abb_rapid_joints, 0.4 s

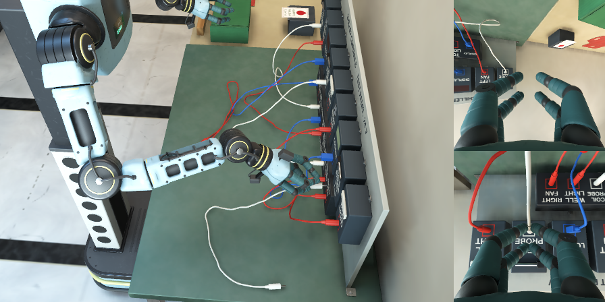R joints 12 39 -21 100 11 -44 -55, 617 -298 221, 85 -1 -53, 1 100 -1, 2, tips 18 -9 131, 19 9 130, -19 6 130, -19 -7 130. L joints 7 99 -76 136 -45 -71 46, 357 422 228, 87 31 -38, -34 94 1, 18, tips 18 18 131, 19 -17 131, -19 -17 131, -19 17 131. Torso joints 901. Base. Camera 465 -967 1112, -5 64 -76, 100 8 0
T_ROB_R: MoveAbsJ [11.6,38.5,-21.1,100.2,10.9,-44.0,-55.4], vmax, fine, tool0;
T_ROB_R: g_MoveTo 2.3;
T_ROB_R: Set_thumb [18.2,-9.2,130.8];
T_ROB_R: Set_index [18.6,9.3,130.5];
T_ROB_R: Set_middle [-18.6,5.9,130.3];
T_ROB_R: Set_ring [-18.6,-6.6,130.3];
T_ROB_L: MoveAbsJ [7.1,99.2,-75.9,135.7,-44.9,-71.0,46.0], vmax, fine, tool0;
T_ROB_L: g_MoveTo 18.4;
T_ROB_L: Set_thumb [18.2,17.5,130.9];
T_ROB_L: Set_index [18.6,-17.1,130.9];
T_ROB_L: Set_middle [-18.6,-17.0,131.2];
T_ROB_L: Set_ring [-18.6,16.9,131.1];
Set_torso [901.0];
Set_base [0.0,0.0,0.0];

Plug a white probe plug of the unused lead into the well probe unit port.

T_ROB_R: MoveAbsJ [13.7,37.7,-22.1,97.3,11.6,-43.0,-56.3], vmax, fine, tool0;
T_ROB_R: g_MoveTo 0.0;
T_ROB_R: Set_thumb [18.2,-7.0,130.5];
T_ROB_R: Set_index [18.6,5.2,129.4];
T_ROB_R: Set_middle [-18.6,2.7,129.3];
T_ROB_R: Set_ring [-18.6,-3.5,129.3];
T_ROB_L: MoveAbsJ [7.1,99.2,-76.0,135.7,-45.0,-71.0,46.0], vmax, fine, tool0;
T_ROB_L: g_MoveTo 19.3;
T_ROB_L: Set_thumb [18.2,17.7,131.0];
T_ROB_L: Set_index [18.6,-17.8,131.2];
T_ROB_L: Set_middle [-18.6,-16.9,131.5];
T_ROB_L: Set_ring [-18.6,16.8,130.7];
Set_base [-0.1,0.0,0.0];
